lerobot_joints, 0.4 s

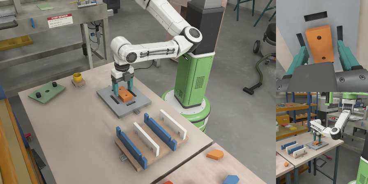R joints -129 61 100 119 -60 -96 -98, 489 290 58, 0 0 -100, 96 28 0, 68. Torso joints 531. Base. Camera 691 1096 681, -26 -75 -61, -95 32 1
{"j1.pos": -128.7, "j2.pos": 60.8, "j3.pos": 99.9, "j4.pos": 119.2, "j5.pos": -60.0, "j6.pos": -96.1, "j7.pos": -98.0, "grip.pos": 72, "t1.pos": 530.7, "forward.pos": 0.0, "left.pos": 0.0, "turn_left.pos": 0.0}

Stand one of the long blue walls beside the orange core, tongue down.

{"j1.pos": -123.1, "j2.pos": 65.9, "j3.pos": 90.7, "j4.pos": 109.4, "j5.pos": -67.1, "j6.pos": -97.1, "j7.pos": -91.5, "grip.pos": 38, "t1.pos": 531.3, "forward.pos": 0.0, "left.pos": 0.0, "turn_left.pos": 0.0}
